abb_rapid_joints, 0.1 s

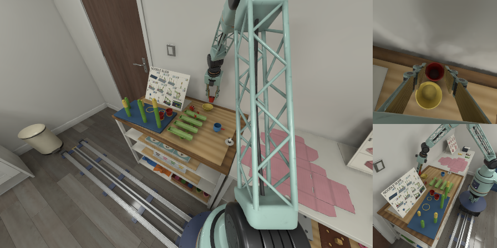R joints 20 41 94 -14 30 35, 882 -356 101, 22 -21 -95, -69 -72 -1, 53. Torso joints 31. Base. Head -20 43. Camera 58 181 666, 69 -25 -68, -34 -94 0
MoveAbsJ [20.2,40.9,93.6,-13.9,29.6,34.9], vmax, fine, tool0;
g_MoveTo 53.0;
Set_torso [31.1];
Set_base [0.0,0.0,0.0];
Set_head [-19.9,43.1];

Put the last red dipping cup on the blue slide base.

MoveAbsJ [18.4,37.0,98.7,-12.8,26.8,29.1], vmax, fine, tool0;
g_MoveTo 49.4;
Set_base [0.0,-0.1,0.0];
